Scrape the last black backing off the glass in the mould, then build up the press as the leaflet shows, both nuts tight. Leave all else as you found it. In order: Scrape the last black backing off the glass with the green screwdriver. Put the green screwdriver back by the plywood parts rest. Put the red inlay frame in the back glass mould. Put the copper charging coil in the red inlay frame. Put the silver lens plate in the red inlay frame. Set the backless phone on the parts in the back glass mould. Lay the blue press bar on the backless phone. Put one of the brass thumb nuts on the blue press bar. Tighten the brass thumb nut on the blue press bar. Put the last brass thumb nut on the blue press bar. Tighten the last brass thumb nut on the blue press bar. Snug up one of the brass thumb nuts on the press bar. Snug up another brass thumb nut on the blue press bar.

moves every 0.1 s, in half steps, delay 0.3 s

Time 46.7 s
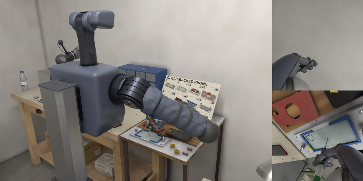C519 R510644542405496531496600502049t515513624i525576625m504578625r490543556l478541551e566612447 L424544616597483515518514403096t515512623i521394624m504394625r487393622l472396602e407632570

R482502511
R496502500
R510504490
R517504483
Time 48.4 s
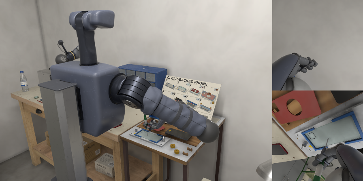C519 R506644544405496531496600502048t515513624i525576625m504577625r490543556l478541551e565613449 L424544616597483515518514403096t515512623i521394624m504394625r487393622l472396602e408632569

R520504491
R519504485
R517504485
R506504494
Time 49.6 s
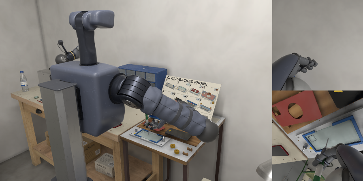C519 R509644544405496531496600502048t515513624i525576625m504577625r490543556l478541551e565612449 L424544616597483515518514403096t515512623i521394624m504394625r487393622l472396602e408632570

R490504506
R482504511
R484504511
R496504500
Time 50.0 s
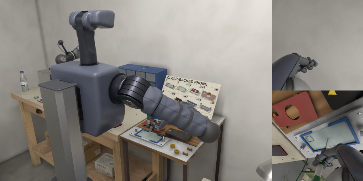C519 R510644543405496531496600502048t515513624i525575625m504577625r490543556l478541551e566612448 L424544616597483515518514403096t515512623i521394624m504394625r487393622l472396602e408632570

R510504490
R517504483
R515504485
R504504494
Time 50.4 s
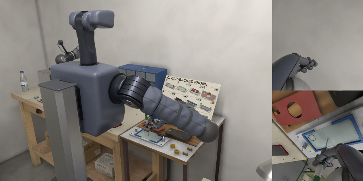C519 R509644544405496531496600502048t515513624i525576625m504577625r490543556l478541551e565613448 L424544616597483515518514403096t515512623i521394624m504394625r487393622l472396602e408632570

R490504504
R482504511
R482504511
R496504500
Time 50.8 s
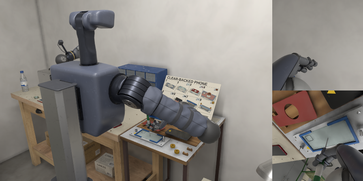C519 R510644543405496531496600502048t515513624i525575625m504577625r490543556l478541551e565612447 L424544616597483515518514403096t515512623i521394624m504394625r487393622l472396602e408632570

R510504490
R517504483
R515504485
R504504496
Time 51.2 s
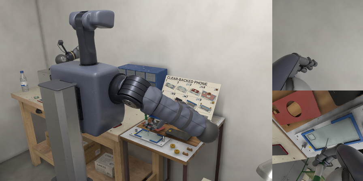C519 R508644543405496531496600502048t515513624i525575625m504577625r490543556l478541551e565613448 L424544616597483515518514403096t515512623i521394624m504394625r487393622l472396602e408632570

R490504506
R482504511
R482502511
R488504506
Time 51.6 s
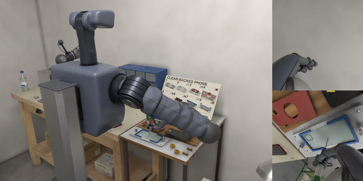C519 R509644542405496531496600502048t515513624i525575625m504577625r490543556l478541551e565612447 L424544616597483515518514403096t515512623i521394624m504394625r487393622l472396602e408632570

R496504502
hold
hold
hold
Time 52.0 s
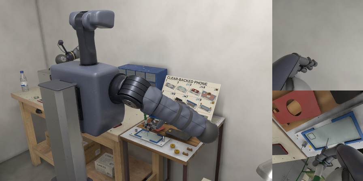C519 R507644544405496531496600502048t515513624i525575625m504577625r490543556l478541551e565613448 L424544616597483515518514403096t515512623i521394624m504394625r487393622l472396602e408632570

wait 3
R502504496
R510504490
R521504481
R527504477
R523504479
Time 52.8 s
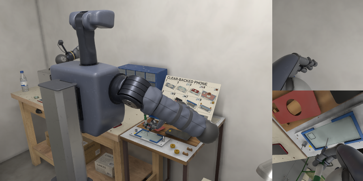C519 R507644543405496531496600502048t515513624i525575625m504577625r490543556l478541551e565613448 L424544616597483515518514403096t515512623i521394624m504394625r487393622l472396602e408632570

R506504494
R486504511
R475504519e501504520
R477504517
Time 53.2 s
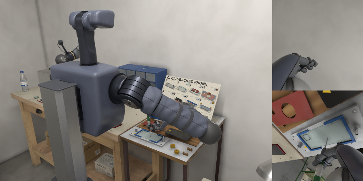C519 R511644540405496531496600502048t515513624i525575625m504577625r490543556l478541551e566612444 L424544616597483515518514403096t515512623i521394624m504394625r487393622l472396602e408632570

R494502502
R513502485
R525504477
R523504479
